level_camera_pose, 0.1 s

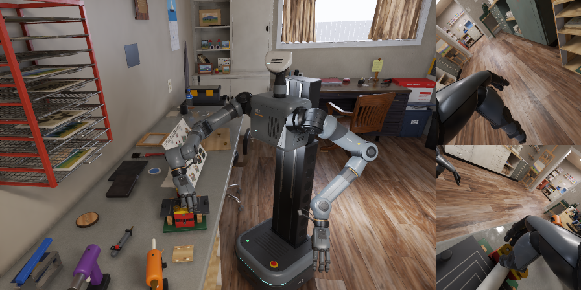R -144 702 949, 0 100 1, 41 1 -91, 31, tips 17 23 123, 26 70 124, 6 71 124, -13 40 67. L 387 934 870, 0 100 0, 18 0 98, 96, tips 17 13 122, 29 -106 123, 6 -107 125, -18 -107 121. Base. Camera 1568, -2 41 91, 100 4 0
R464675487500600501541501409031t500500500i500500500m500500500r500500500 L597734467500600500518500598096t500500500i500500500m500500500r500500500 B500500500

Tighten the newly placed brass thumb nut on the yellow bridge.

R464675487500600501540501408022t500504500i500496500m500495500r500500499
